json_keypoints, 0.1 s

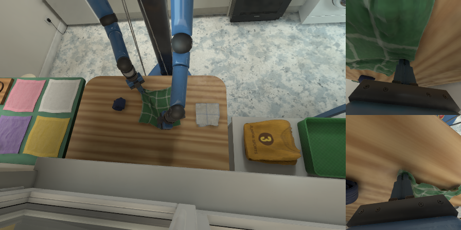R 373 -65 155, 22 15 -96, -59 81 0, 4. L 595 77 157, 9 -52 -85, 98 18 0, 4. Base. Camera 812 276 1028, -31 -14 -94, -8 99 -12
{"right": {"points": [346.7, -83.5, 270.7, 379.6, -74.6, 155.0, 365.7, -55.3, 155.0]}, "left": {"points": [583.7, 140.1, 258.2, 606.3, 79.3, 156.6, 582.7, 75.1, 156.7]}, "base": [0.0, 0.0, 0.000]}

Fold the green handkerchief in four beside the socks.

{"right": {"points": [335.3, -91.6, 269.2, 367.3, -85.8, 152.9, 351.8, -63.9, 152.8]}, "left": {"points": [583.5, 140.3, 256.1, 607.8, 80.2, 154.2, 581.2, 75.4, 154.2]}, "base": [0.1, 0.2, 0.000]}
